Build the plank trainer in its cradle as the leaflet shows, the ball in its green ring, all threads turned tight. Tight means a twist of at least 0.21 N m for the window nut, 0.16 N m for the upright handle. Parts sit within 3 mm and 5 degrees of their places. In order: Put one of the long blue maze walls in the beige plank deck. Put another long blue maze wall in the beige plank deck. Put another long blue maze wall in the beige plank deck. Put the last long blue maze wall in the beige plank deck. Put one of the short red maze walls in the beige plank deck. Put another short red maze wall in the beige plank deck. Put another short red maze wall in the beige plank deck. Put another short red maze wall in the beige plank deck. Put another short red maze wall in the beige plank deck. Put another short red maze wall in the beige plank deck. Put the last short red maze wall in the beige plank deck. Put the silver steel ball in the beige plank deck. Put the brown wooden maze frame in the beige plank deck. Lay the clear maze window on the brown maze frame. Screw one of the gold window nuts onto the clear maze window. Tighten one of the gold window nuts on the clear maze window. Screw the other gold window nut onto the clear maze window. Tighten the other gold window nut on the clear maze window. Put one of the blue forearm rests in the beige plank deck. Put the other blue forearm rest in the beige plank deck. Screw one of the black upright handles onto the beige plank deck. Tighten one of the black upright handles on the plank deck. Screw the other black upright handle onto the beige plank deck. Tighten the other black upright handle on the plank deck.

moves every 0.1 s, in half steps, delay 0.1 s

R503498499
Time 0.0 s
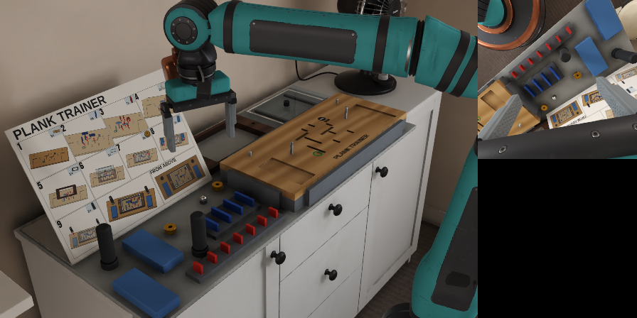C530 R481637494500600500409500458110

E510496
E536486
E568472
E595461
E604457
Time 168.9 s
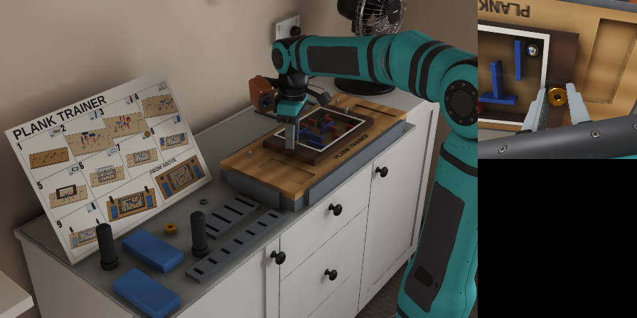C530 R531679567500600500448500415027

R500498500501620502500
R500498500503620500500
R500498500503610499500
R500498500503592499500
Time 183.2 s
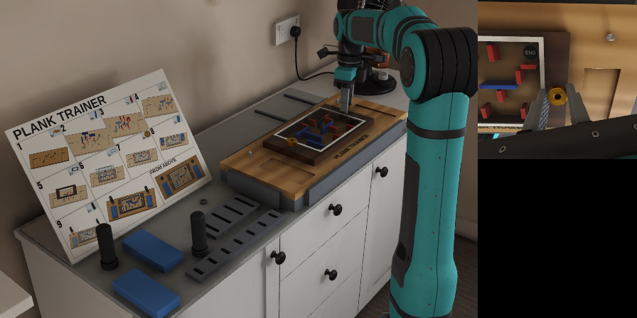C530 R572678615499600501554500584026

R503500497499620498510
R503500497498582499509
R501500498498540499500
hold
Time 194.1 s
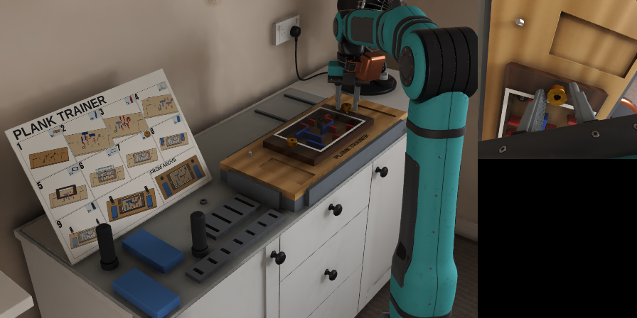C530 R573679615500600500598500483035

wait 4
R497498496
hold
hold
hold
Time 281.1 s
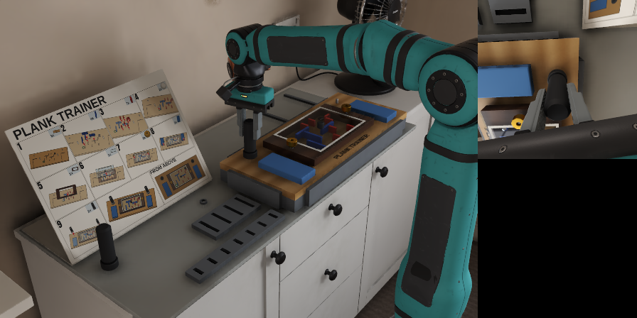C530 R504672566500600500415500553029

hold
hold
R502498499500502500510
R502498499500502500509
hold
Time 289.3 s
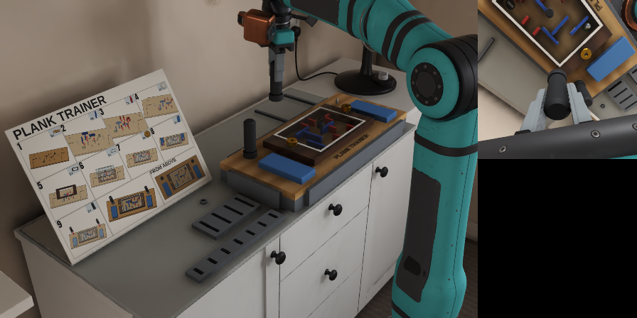C530 R524642587499600499533499405029

R588498603501458498500
R590498601501458498500
R588498602501458498500
R589498601501458498500
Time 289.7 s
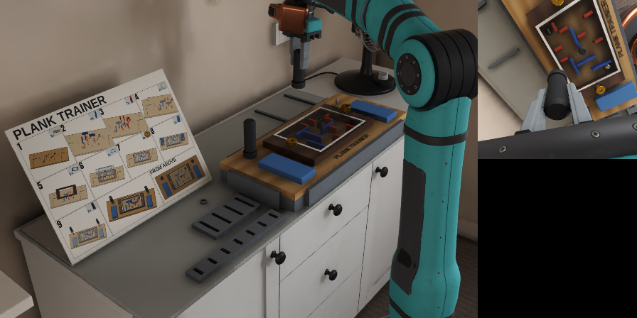C530 R540642606499600499556500417029

R588498603501456499500
R590500603501456499500
R588504601502458499500
R583524593502462499500
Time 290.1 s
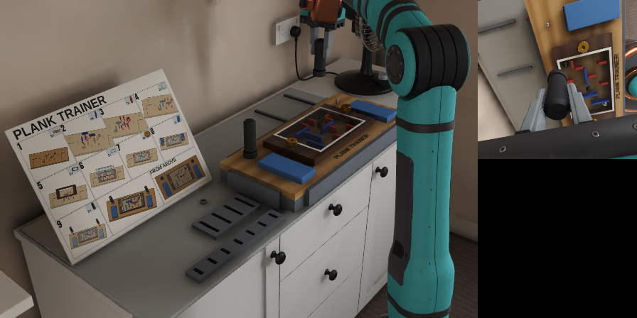C530 R556641624499600499577500436029

R572550584501466497500
R551586559501476497500
R528608535501486497500
R509604511502494499500
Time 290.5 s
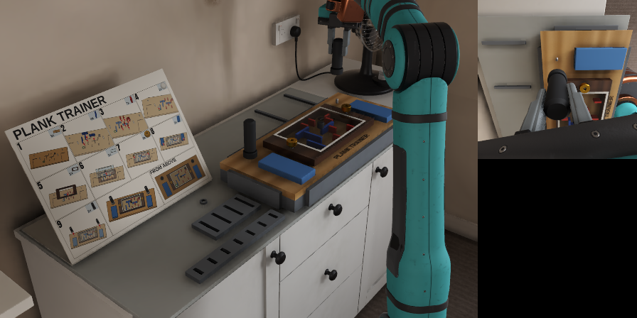C530 R570652640500600499589500455029

R501580502
R499544498
hold
hold
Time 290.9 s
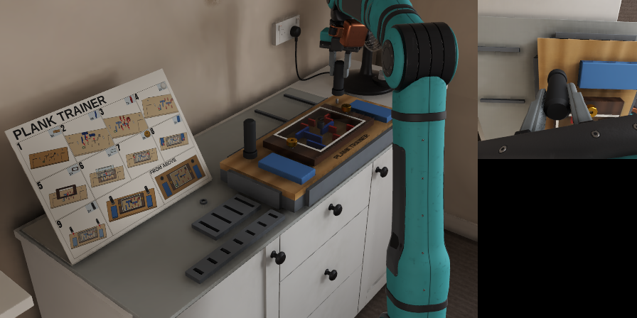C530 R571665641500600500590500456029

hold
hold
hold
R497496497
R496496495
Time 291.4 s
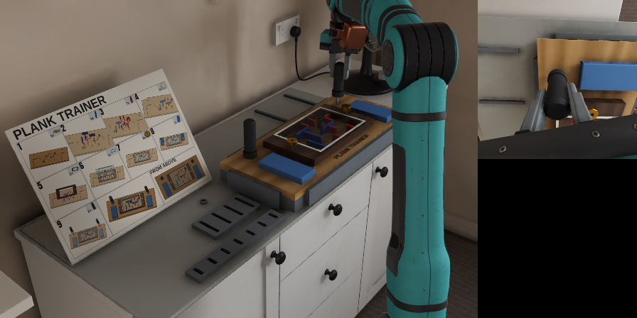C530 R571666641500600500590500456029

hold
hold
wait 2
R499502498
R499506498502500499500
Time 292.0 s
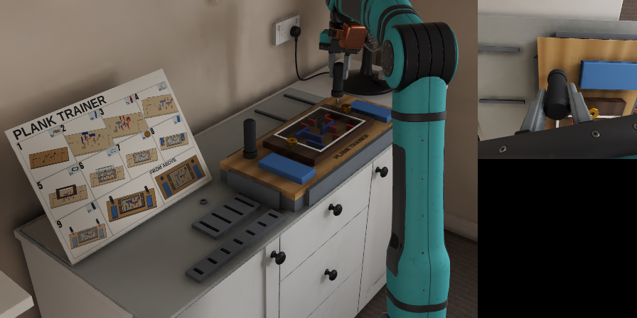C530 R570666641500600500590500456029

R499510498
R499510498
R499510498
R499510498
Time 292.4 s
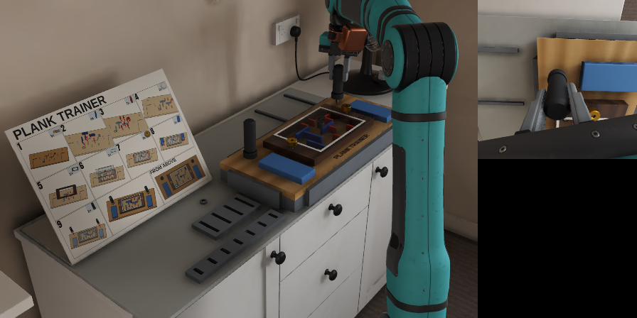C530 R570668641500600500590500456029

R498510496
R498510496
R498508496
hold
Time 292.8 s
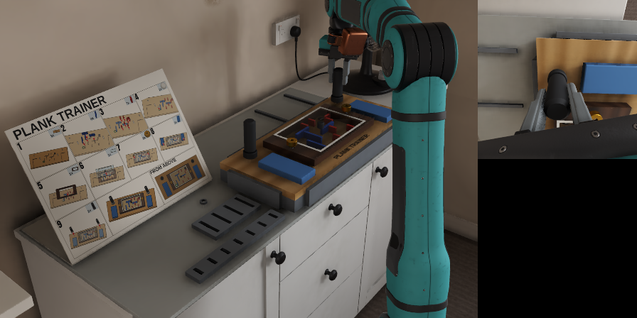C530 R570670641500600500590500456029

R499500498
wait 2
R499500498500544500500
R499500498500586500500
R499500498500618500500
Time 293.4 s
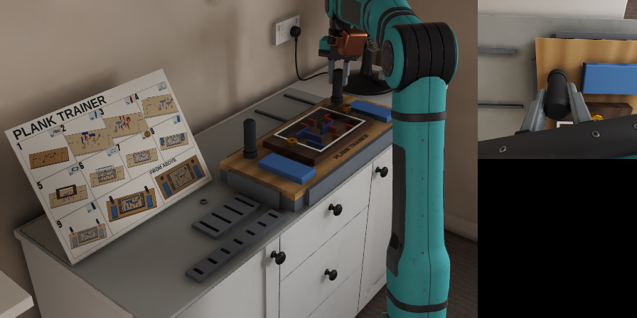C530 R570671641500600500587500451029

R500500497500624500500
R500500497500626500500
R499500497502626501500
R501500498502626501500
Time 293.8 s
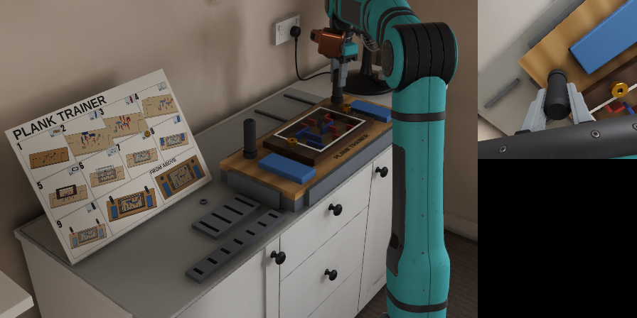C530 R570671641500600500521500402029

R500500498500626500500
R500500498500626500500
R499500498502626499500
R501500497502626499500
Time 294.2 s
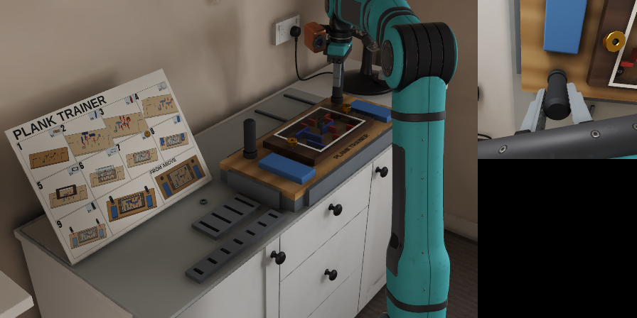C530 R570671641500600500454500411029

R500500497502626499500
R500500497500626500500
R499500497500626500500
R499500496502624501500
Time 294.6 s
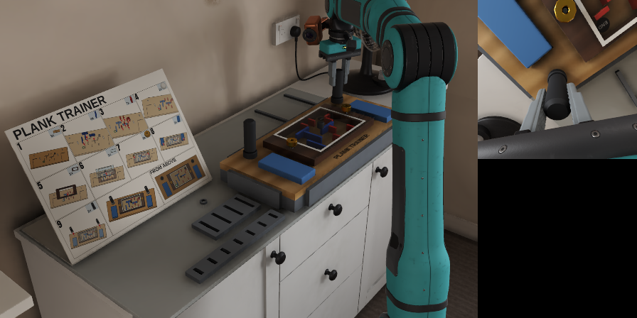C530 R570671641500600500405500469029

R500500496502624500500
R500500496500626500500
R499500496500626500500
R498500496500626500500
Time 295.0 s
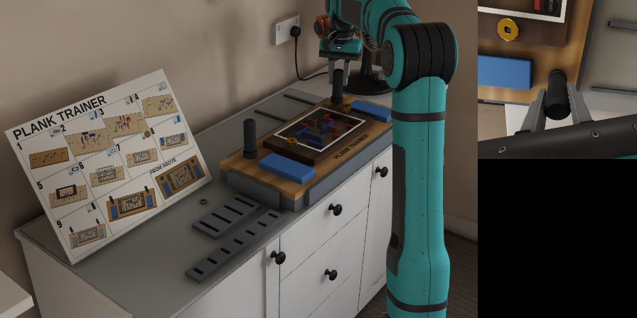C530 R570671641500600500411500545029

R499500496500626500500
R500500497500626500500
R499500497500626500500
R499500497500626500500
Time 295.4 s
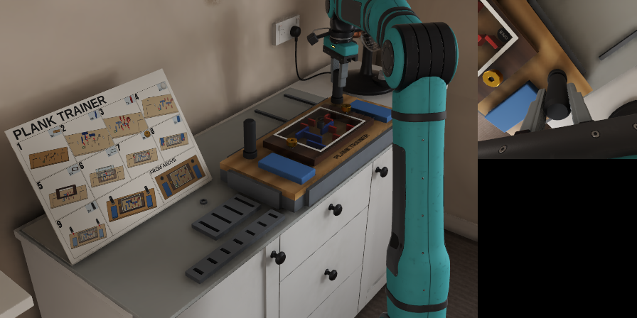C530 R570671641500600500469500595029

R498500498500626500500
R498500498500626500500
R499500498500624500500
R499500498500624500500
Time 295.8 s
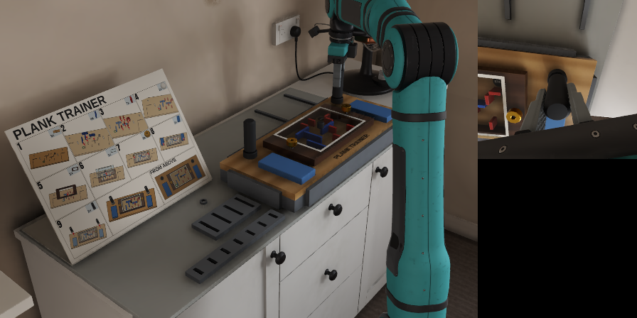C530 R570671641500600500545500589029

R499500498500618500510
R500500497500584500509
hold
hold
